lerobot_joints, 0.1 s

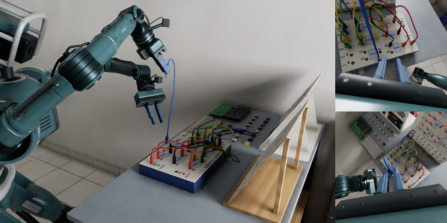R joints 130 21 -95 78 102 -81 43, 542 -49 359, 54 16 -82, 28 -96 0, 11. L joints 102 33 -95 93 111 -52 -17, 524 3 146, 19 -62 -76, -96 -29 -1, 22. Torso joints 267. Base. Camera 314 -1067 600, 21 91 -36, 97 -23 0
{"right_j1.pos": 130.4, "right_j2.pos": 21.2, "right_j3.pos": -94.7, "right_j4.pos": 78.2, "right_j5.pos": 102.0, "right_j6.pos": -81.5, "right_j7.pos": 42.8, "right_grip.pos": 10, "left_j1.pos": 102.2, "left_j2.pos": 32.8, "left_j3.pos": -95.2, "left_j4.pos": 92.9, "left_j5.pos": 110.7, "left_j6.pos": -51.9, "left_j7.pos": -17.4, "left_grip.pos": 20, "t1.pos": 266.6, "forward.pos": 0.0, "left.pos": 0.0, "turn_left.pos": 0.0}

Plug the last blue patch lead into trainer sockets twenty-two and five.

{"right_j1.pos": 130.3, "right_j2.pos": 21.3, "right_j3.pos": -94.8, "right_j4.pos": 78.5, "right_j5.pos": 101.9, "right_j6.pos": -81.3, "right_j7.pos": 43.0, "right_grip.pos": 0, "left_j1.pos": 102.2, "left_j2.pos": 32.8, "left_j3.pos": -95.2, "left_j4.pos": 92.9, "left_j5.pos": 110.7, "left_j6.pos": -51.9, "left_j7.pos": -17.3, "left_grip.pos": 20, "t1.pos": 266.6, "forward.pos": 0.0, "left.pos": 0.2, "turn_left.pos": 0.0}
